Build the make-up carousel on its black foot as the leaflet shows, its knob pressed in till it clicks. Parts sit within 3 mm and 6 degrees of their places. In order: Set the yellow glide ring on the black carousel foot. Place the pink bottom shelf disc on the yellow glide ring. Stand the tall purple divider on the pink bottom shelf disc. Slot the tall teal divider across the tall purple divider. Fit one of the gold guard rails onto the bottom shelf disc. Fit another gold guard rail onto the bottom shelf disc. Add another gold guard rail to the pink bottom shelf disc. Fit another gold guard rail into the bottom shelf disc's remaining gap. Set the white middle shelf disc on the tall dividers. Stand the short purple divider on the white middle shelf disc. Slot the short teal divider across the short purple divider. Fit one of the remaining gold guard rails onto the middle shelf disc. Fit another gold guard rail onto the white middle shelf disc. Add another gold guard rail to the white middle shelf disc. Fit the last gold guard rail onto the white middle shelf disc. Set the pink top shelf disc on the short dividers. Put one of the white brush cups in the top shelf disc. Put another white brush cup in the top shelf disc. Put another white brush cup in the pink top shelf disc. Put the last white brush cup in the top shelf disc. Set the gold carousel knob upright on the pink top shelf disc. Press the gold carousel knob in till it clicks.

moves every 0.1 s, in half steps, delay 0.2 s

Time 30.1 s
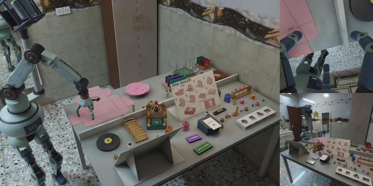C533 R397776600500600500465500406115t500434647i557533647m443533647e331657605

B469513464
B463516457
B459518453
B453521446
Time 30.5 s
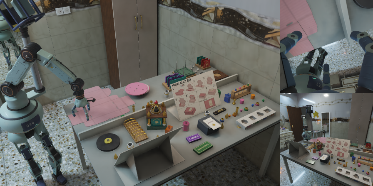C533 R388776599500600500456500410115t500434647i557533647m443533647e324657610

B450523442
B446525437
B443526434
B441528431
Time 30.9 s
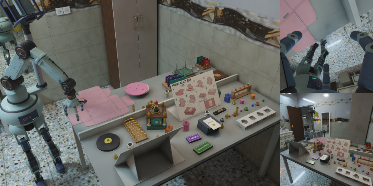C533 R372776600500600500442500419115t500434647i557533647m443533647e312657621

B438530427
B438530427
B436530426
B436530425
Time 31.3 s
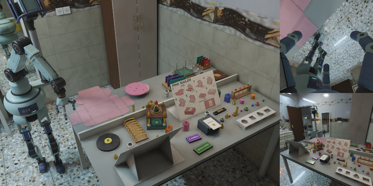C533 R354776606500600500425500433115t500434647i557533647m443533647e300657638

B437530426
B437530426
B439528429
B441527431
